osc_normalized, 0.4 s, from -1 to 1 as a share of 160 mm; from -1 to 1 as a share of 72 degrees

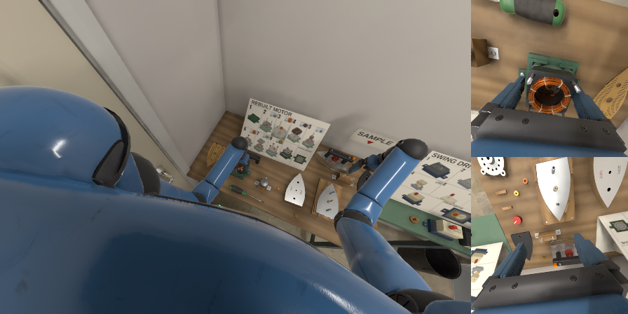R 566 -382 211, 0 0 -100, 0 100 0, 94. L 442 168 57, 0 0 -100, -1 100 0, 94. Base. Camera 88 26 903, 41 19 -89, 42 -91 0

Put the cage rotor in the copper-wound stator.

[-0.088, 0.216, -0.030, 0.000, 0.000, 0.023, -0.15, -0.001, 0.004, 0.164, 0.000, 0.000, 0.000, -0.99, 0.000, 0.000, 0.000]
